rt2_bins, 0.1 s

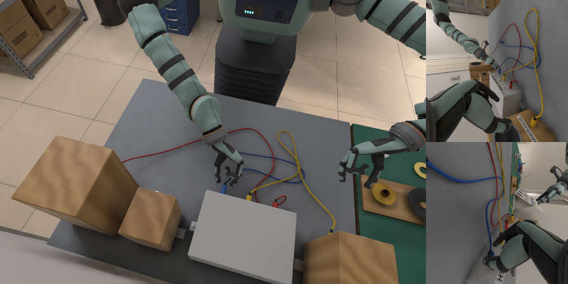R 665 -3 47, 71 -2 -71, 3 100 0, 14, tips 15 20 105, 13 57 105, 5 37 61. L 637 280 156, 71 -2 -71, 3 100 0, 26, tips 13 -13 105, 13 -66 105, 6 -37 62. Base. Camera 897 -2 635, -50 -9 -86, -23 97 3

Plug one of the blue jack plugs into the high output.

0 128 128 128 128 128 128 208 127 128 128 128 128 128 128 128 128 128 128 128 128 128 128 174 128 128 128 128 128 128 128 128 128 128 128 128
